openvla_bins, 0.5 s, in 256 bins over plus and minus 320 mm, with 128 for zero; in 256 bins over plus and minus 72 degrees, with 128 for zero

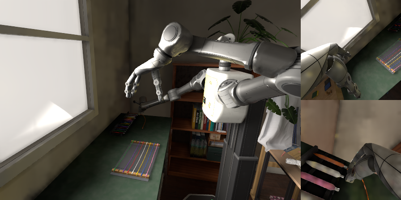R -121 158 1901, -27 91 32, 21 -27 94, 0, tips 18 42 123, 19 58 124, 7 49 68, -11 46 61. L -16 -18 650, -2 96 28, 93 12 -35, 104, tips 9 10 133, 25 -112 135, 6 -113 135, -11 -113 131. Base. Camera 718, 2 -96 -29

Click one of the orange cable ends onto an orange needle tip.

128 128 128 128 128 128 9 127 126 128 128 130 128 128 127 131 128 127 131 128 128 128 128 128 128 255 128 128 128 128 128 128 128 128 128 128 128 128 128 128 128
